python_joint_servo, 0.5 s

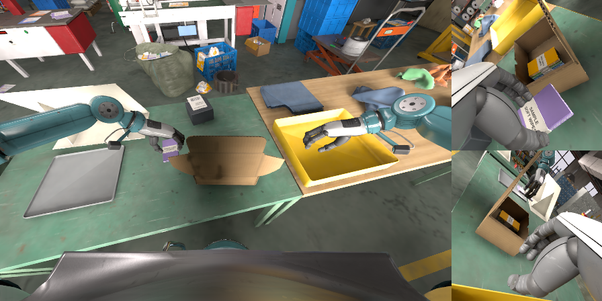R joints 64 73 -70 94 132 -61 -78, 439 -302 969, 4 26 -97, 17 95 26, 35, tips 15 22 124, 21 72 125, 4 72 125. L joints 77 58 -85 102 100 -49 -39, 463 205 928, 1 -1 -100, -29 96 -1, 50, tips 14 -11 124, 21 -76 125, 5 -77 125. Torso joints 332. Base. Head 0 54. Camera 132 0 1378, 58 0 -81, 0 -100 0
right.servo_j([1.124, 1.275, -1.213, 1.639, 2.302, -1.057, -1.363])
right.gripper.move(0.035)
right.move_thumb(0.015, 0.022, 0.124)
right.move_index(0.021, 0.072, 0.125)
right.move_middle(0.004, 0.072, 0.125)
left.servo_j([1.339, 1.018, -1.484, 1.786, 1.744, -0.859, -0.675])
left.gripper.move(0.050)
left.move_thumb(0.014, -0.011, 0.124)
left.move_index(0.021, -0.076, 0.125)
left.move_middle(0.005, -0.077, 0.125)
torso.move(0.332)
base.move(0.000, 0.000, 0.000)
head.move(0.001, 0.950)

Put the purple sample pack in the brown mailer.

right.servo_j([1.123, 1.275, -1.213, 1.638, 2.303, -1.056, -1.365])
right.move_index(0.021, 0.072, 0.126)
left.servo_j([1.363, 0.731, -1.479, 1.620, 1.810, -0.989, -0.852])
left.gripper.move(0.035)
left.move_thumb(0.017, -0.037, 0.120)
left.move_index(0.021, -0.061, 0.122)
left.move_middle(0.005, -0.068, 0.123)
head.move(-0.001, 0.949)
